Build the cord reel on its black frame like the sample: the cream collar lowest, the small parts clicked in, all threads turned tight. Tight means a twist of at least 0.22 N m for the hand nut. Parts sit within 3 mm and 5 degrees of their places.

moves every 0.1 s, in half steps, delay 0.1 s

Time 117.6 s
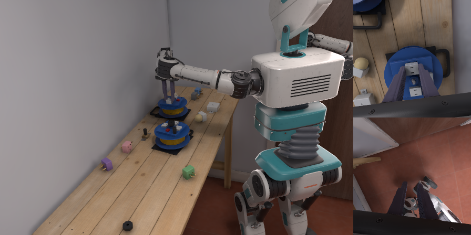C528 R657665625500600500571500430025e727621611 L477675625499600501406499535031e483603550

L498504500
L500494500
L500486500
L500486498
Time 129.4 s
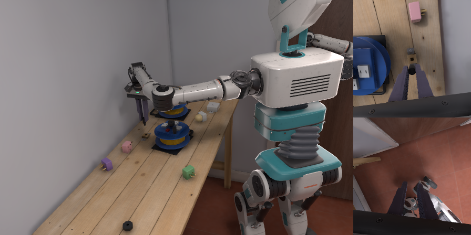C528 R657665625500600500571500430025e727621611 L447674573500600501407499536017e480618505

L541440558
L550458573e495462556
L556474579e495458560
L556484581e499462558
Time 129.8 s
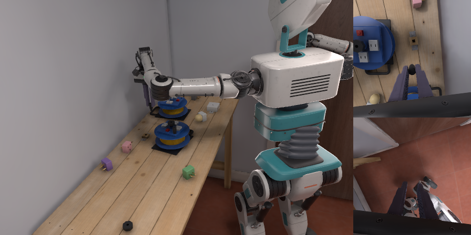C528 R657665625500600500571500430025e726621611 L457662587499600500407499536017e478611515

L558496581500498498500
L556500583
L556500585
L558500583
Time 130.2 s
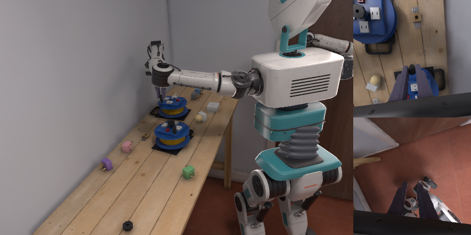C528 R657665625501600500571499430025e726621611 L469661605500600499406500535017e478603530

L558500581
L558500583502498500500e524476573
L558502581
L554502579
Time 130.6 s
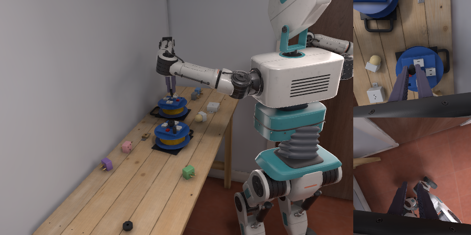C528 R657665625501600500571500430025e726621611 L482661624500600499406500534017e483598547

L547506568
L537508554
L524514537
L515520523
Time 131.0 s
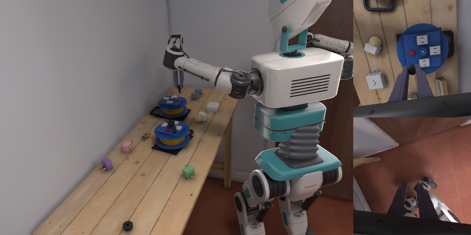C528 R657665625500600500571500430025e726621611 L492663638500600500406500534017e489597562

L507528510
L502532502
L500520500
L500506500
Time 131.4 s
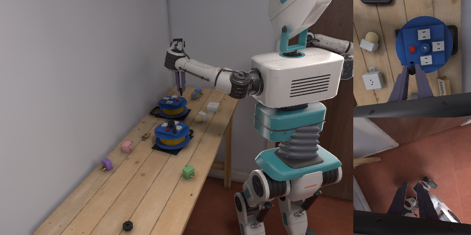C528 R657665625500600500571500430025e726621611 L493669640500600500406500534017e490599565

hold
hold
L498508498
L498516498e498500496
L500518498
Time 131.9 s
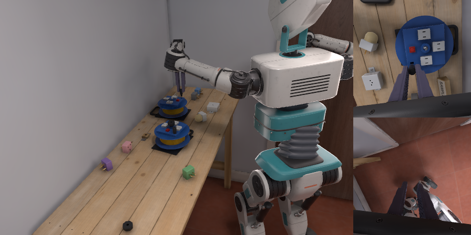C528 R657665625500600500571500430025e726621611 L493669640500600500406500534017e490600565

L500516500
L500518500
L500518500
L500510500
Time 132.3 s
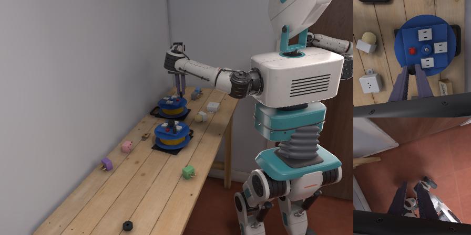C528 R657665625500600500571500430025e727621611 L493674639500600500406500534017e490601565

hold
L500502500
hold
L500504500
L500512500
L500522500
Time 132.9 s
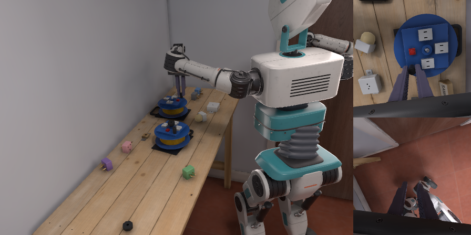C528 R657665625500600500571500430025e727621611 L493675639500600500406500534017e490601565

L498532500
L500538500
L498536498
hold
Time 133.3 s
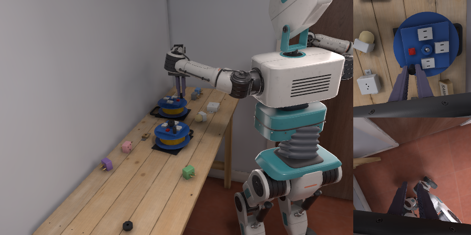C528 R657665625500600500571500430025e727620611 L494676640500600501406499534017e490602565

L496522496
L498508496
L498496496
L498486496
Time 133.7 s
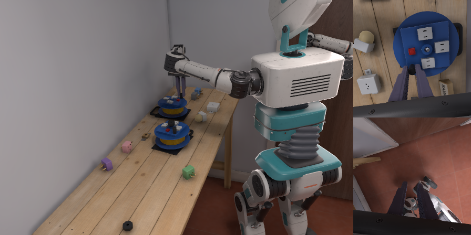C528 R657665625500600500571500430025e727621611 L494676640500600501406499534017e490602565

L498486498
hold
hold
hold
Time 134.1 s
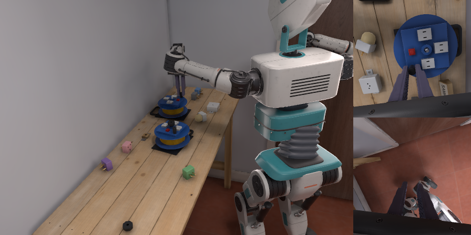C528 R657665625500600500571500430025e727621611 L493674639500600500406500534017e490602564

L500502500
L500506500500500502510
Le502496502
hold
hold
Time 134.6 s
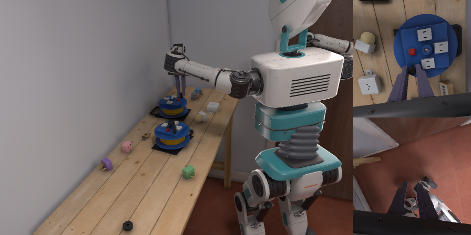C528 R657665625500600500571500430025e727621611 L493675639500600500406500534027e490602565

L500498500
L500478500
L494458494500498500500
L475456475500492500500
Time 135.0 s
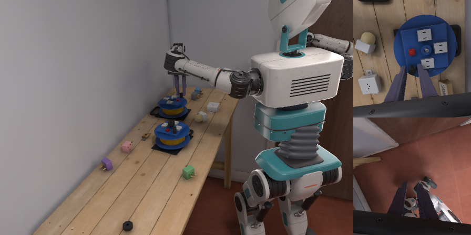C528 R657665625500600500571499430025e727621611 L493673640500600500406500534027e490601565

L454464454500484500503
L437476437500478500500e471492436
L428484426500476500500e470500428
L424492422500476498500e472508428
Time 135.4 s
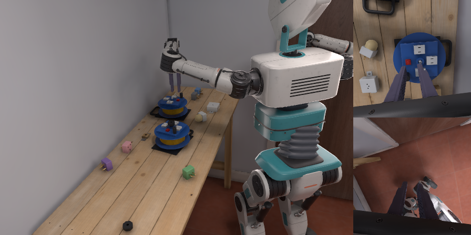C528 R657665625500600500571500430025e727621611 L486665632499600501403499526027e485598555

L424498422498476500500e477512431
L424500422498474500500e481514435
L426500422500474500500
L426500418500474500500
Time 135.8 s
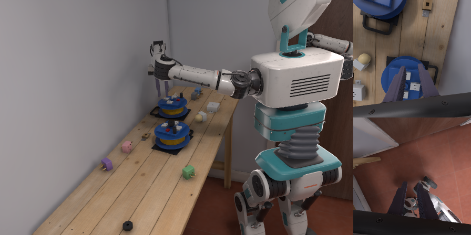C528 R657665625500600500571500429025e727621611 L467664613500600501400500504030e480601539

L428500416498474500504
L430500416498474500500
L432500416500474502505
L434500413498472502500
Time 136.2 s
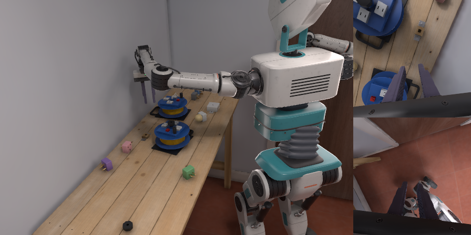C528 R657665625500600500571500430025e727621611 L451664594501600501401501484034e478606525

L436500411498472500500
L441500409500472500500
L445500407500472502503
L447500405498472502500
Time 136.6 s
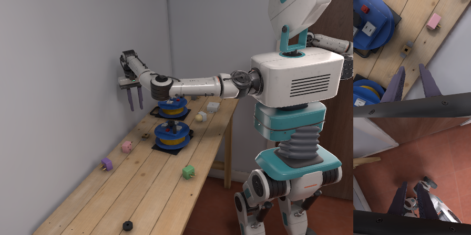C528 R657665625500600500571500430025e727621611 L437664575500600501407501463035e478612513

L451500403498472500500
L457500400498470500500
L461500398498470500500e512528469
L465500396498470502500e512532471
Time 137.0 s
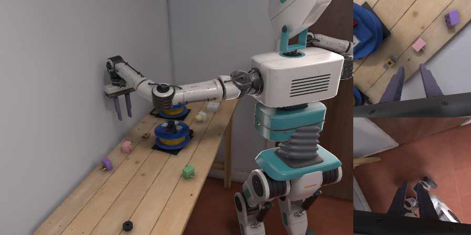C528 R657665625500600500571500430025e727621611 L426664553500600501418501443038e480617505

L471500396498470502504
L477500395500470500500
L486502391498470500505
L492502391498472502500
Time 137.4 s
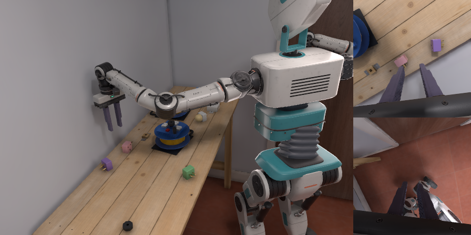C528 R657665625500600500571500430025e727621611 L419664529500600501433501426042e482624498

L498500392498472502500e518510461
L507500392498472500500e522500453
L513498393498472500503e527496449
L521498393498472500500e531498447
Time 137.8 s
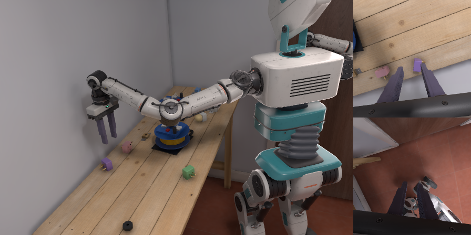C528 R657665625500600500571500430025e727621611 L419664508500600501449501414043e486626489

L527500395498474500500e535500448
L533500398498474500500e543494442
L535500398498474500500e547484440
L537500398498476500500e547472442
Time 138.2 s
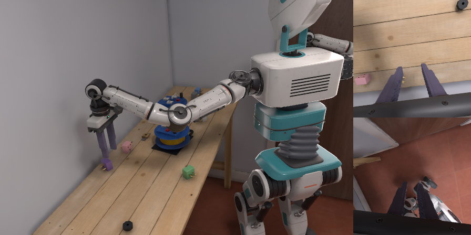C528 R657665625500600500571500430025e727621611 L425664481500600501470501404046e494626477

L537500398500476500503e551466447
L537502398500474500500e550458453
L537504398500474500504e544460460
Re504496498 L537510398500476500500e535476472
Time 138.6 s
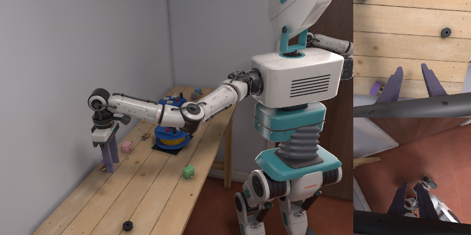C528 R657665625500600500571500430025e726621611 L433664458500600500490500401046e505618465

L537518402500476500505
L533528410498478500500
L528536417498480500500
L521542437498484500500
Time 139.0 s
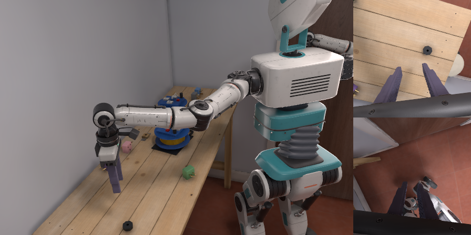C528 R657665625500600500571499430025e727620611 L442668437500600501508501400051e511615460

L516544457500490500500
L512548471500494500500
L507552480498494500500
L503550490
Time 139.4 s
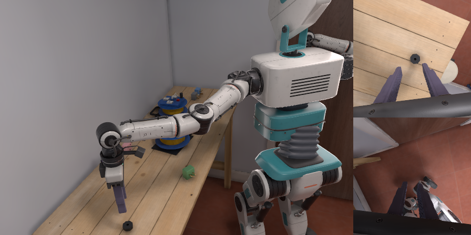C528 R657665625500600500571500430025e727620611 L446678426500600501517501401051e511619460

L500544496
L500526498
hold
hold
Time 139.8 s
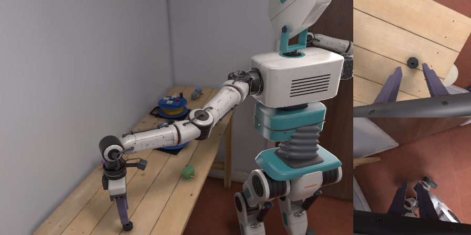C528 R657665625500600500571500430025e727620611 L446687424500600500519500402051e511624461

hold
L502516500500508500500
L504534500500514500500
L504544500500516500500
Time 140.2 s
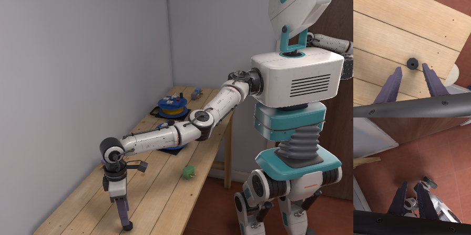C528 R657665625500600500571500430025e727620611 L446690424500600500515500401051e512624461

L502542500500514500500
L500536500500508500500
L500530500
L500516502
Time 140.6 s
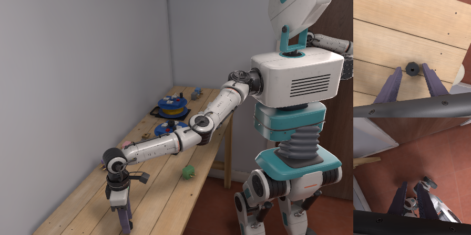C528 R657665625500600500571500430025e727620611 L447698424500600500507500400051e512629461

L500506500
hold
hold
L500498500500500500460
L500498500500500500460
